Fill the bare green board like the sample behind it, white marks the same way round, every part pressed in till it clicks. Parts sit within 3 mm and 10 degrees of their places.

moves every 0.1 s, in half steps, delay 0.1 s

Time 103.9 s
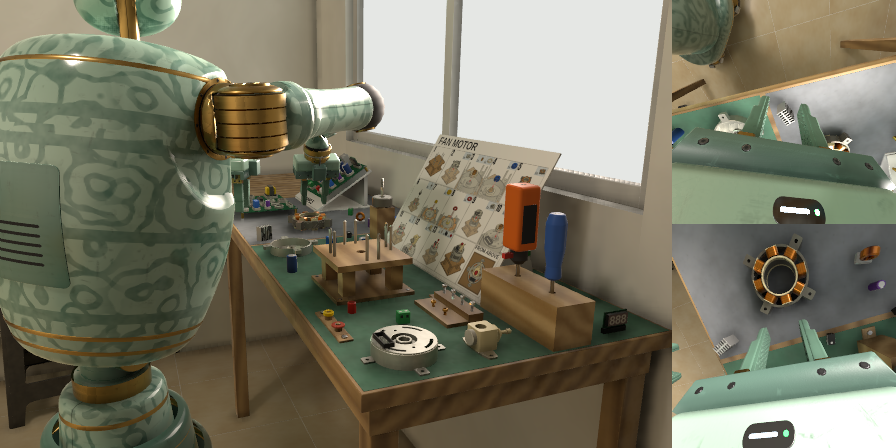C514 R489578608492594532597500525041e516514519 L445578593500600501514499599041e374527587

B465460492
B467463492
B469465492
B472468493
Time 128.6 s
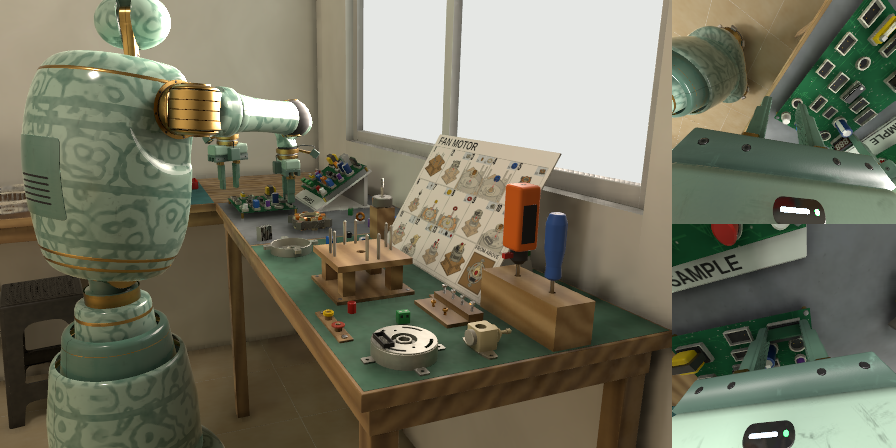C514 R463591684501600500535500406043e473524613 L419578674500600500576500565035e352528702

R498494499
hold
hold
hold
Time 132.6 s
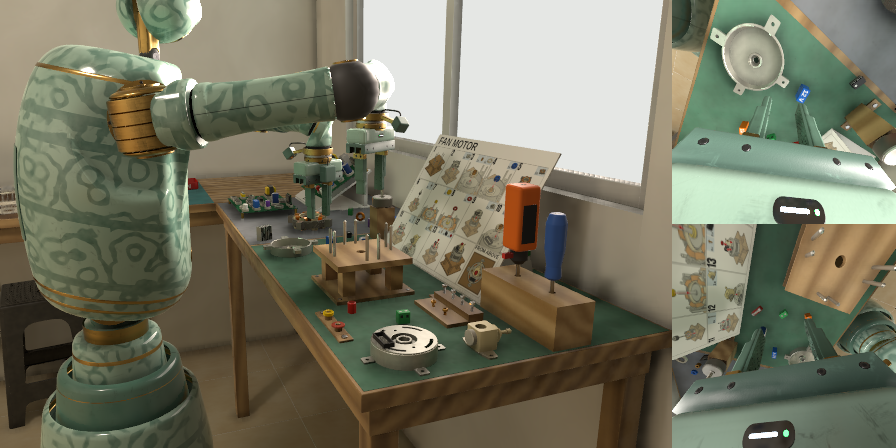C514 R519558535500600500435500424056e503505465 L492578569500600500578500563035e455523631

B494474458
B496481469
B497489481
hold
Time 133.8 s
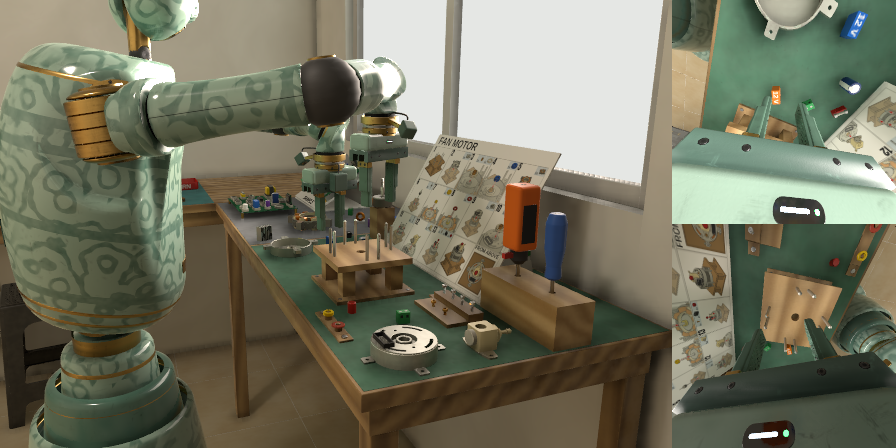C514 R519558511500600500427500431047e497505442 L497580548500600500579500561035e467524613

R469508419500514500500 L501550470501464498500
R463514410500516500500 L500536487501482498500
R462528411500516500500 L499518497
R466546418499516502500 L498504499498498499500
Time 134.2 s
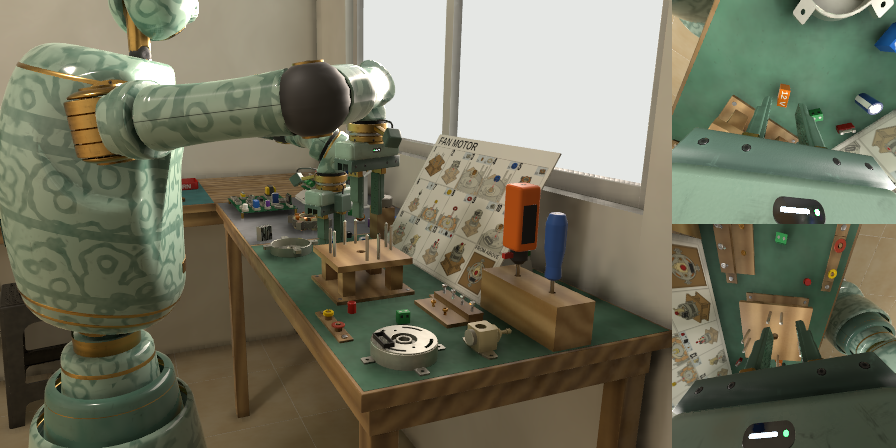C514 R512562492501600501420501440033e491509423 L497589544500600500567500574035e468528610

R473570434499512502500
R482586454499508502500 L500500500500500500500
R490586475
R493576490
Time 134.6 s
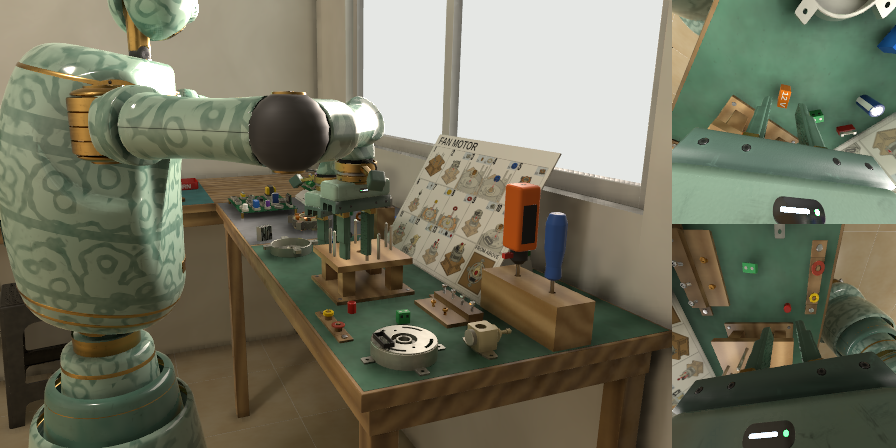C514 R508579482500600500416500446033e487518413 L497589544500600500567500574035e468528610

R497558496
R498540499 L498498499
R497520501
hold
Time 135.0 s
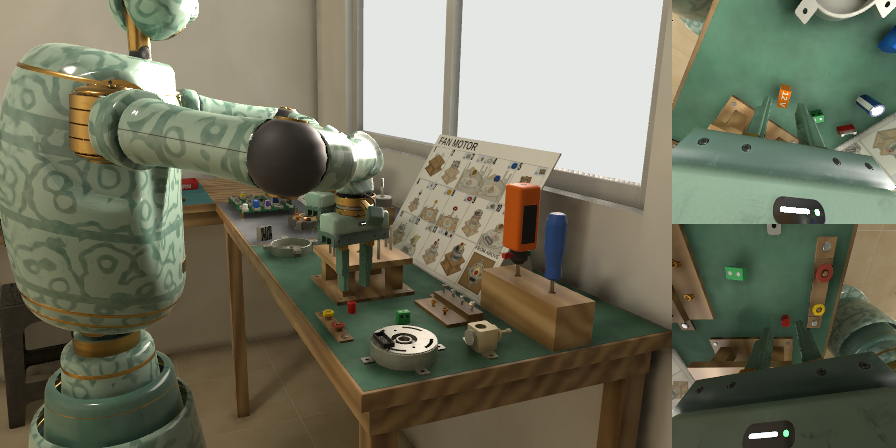C514 R508588481500600500416500446033e486523413 L497589544500600500567500574035e468528610

R500498500
hold
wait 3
R496524500 L496518503500502500500
R495548502498502499500 L496538505
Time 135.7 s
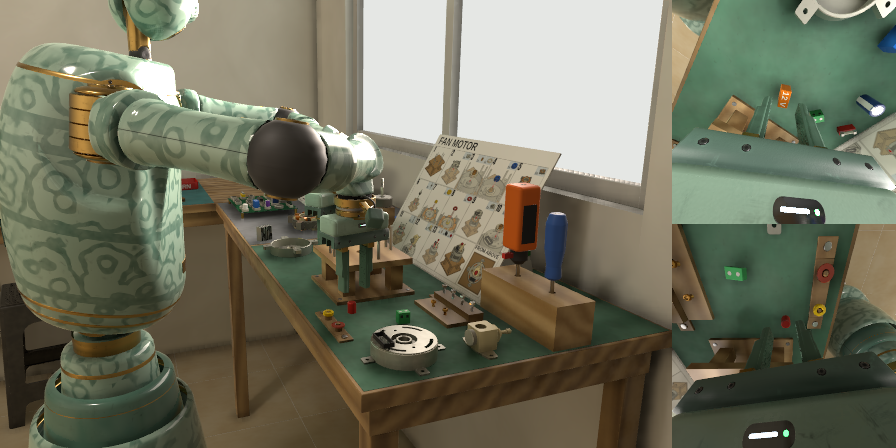C514 R508589481500600500416500446033e486525413 L497589544500600500567500574035e468529610

R495542502 L496536503500502500500
R497524501501500498500 L499524502
R498510499
L498502499
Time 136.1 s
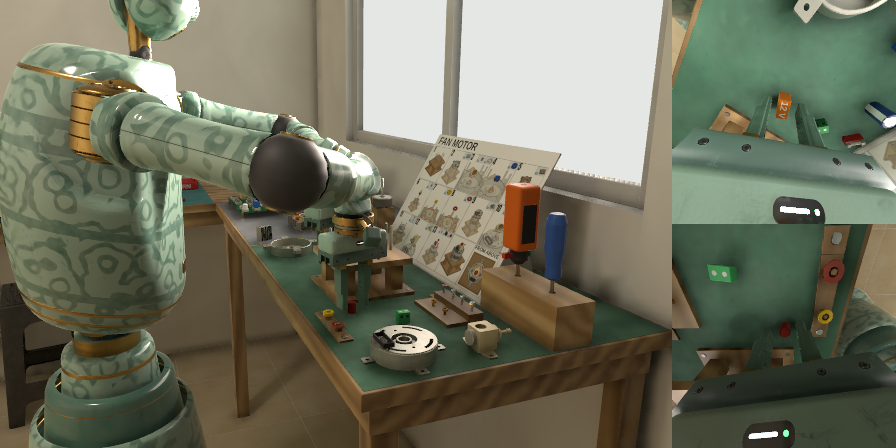C514 R507597481500600500416500446033e486528414 L497596544500600500568500573035e467533610

R500500500
hold
R498498499500500500467 L498498499500500500466
hold
hold
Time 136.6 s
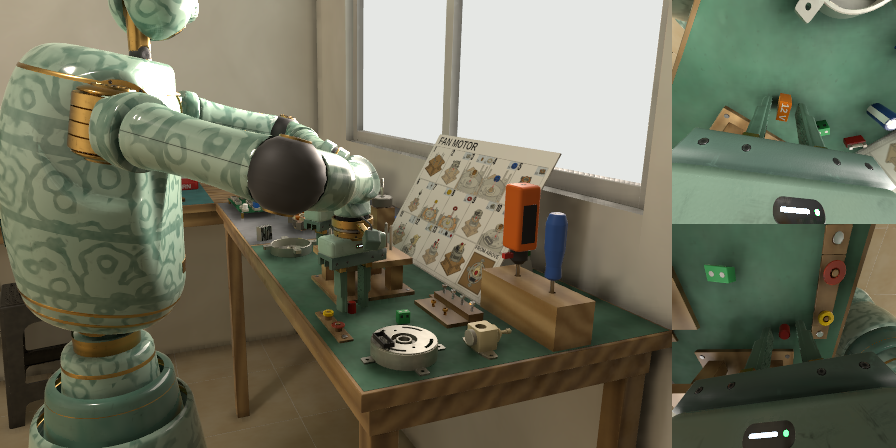C514 R507597481500600500416500446014e486528414 L497596544500600500568500573015e467533610

hold
R500494500 L499496502500502500500
R500472500 L503476504500512500500
R499446502 L509452504500528500500
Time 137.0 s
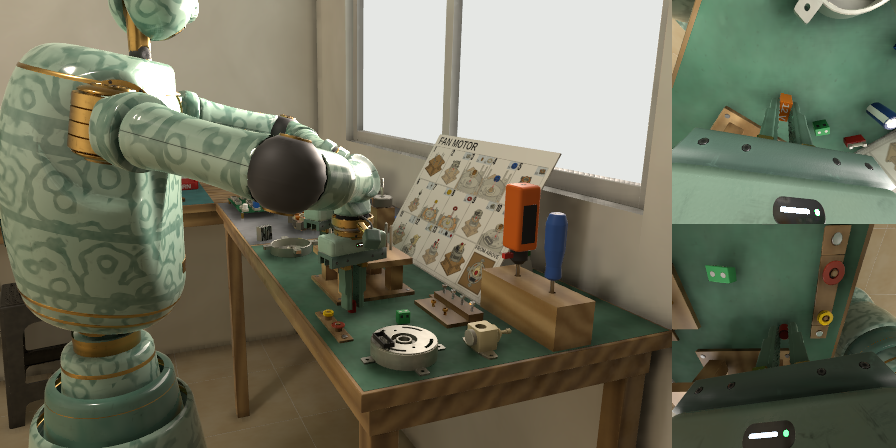C514 R507595481501600500416501446013e486527413 L497594544500600500571500570014e467532610

R497422507 L514438507500548500500
R496410514 L519438511500566500500
R494408528499498502500 L522444515502574501500e501488503
R490414544 L522452515502572501500
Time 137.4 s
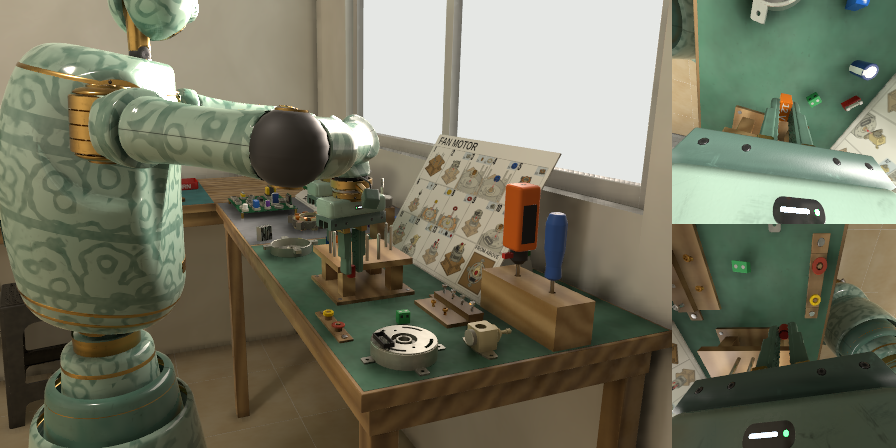C514 R507579484501600500416501446013e487520413 L500583546500600500592500538014e468527611

R488426558499498502500e526454552 L517474510500558500500
R487436571500496500500 L512494508500540500500
R484448581500496500500 L505502504500520500500
R485460584500496500500 L500500500500506500500
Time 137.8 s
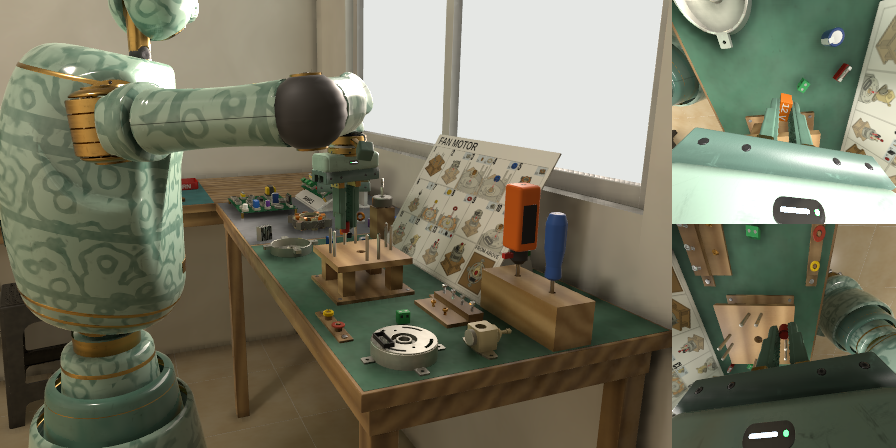C514 R504562500500600499417500444013e494509429 L504578548500600500600500500014e468528611

R487472569
R490482549
R493490523
hold
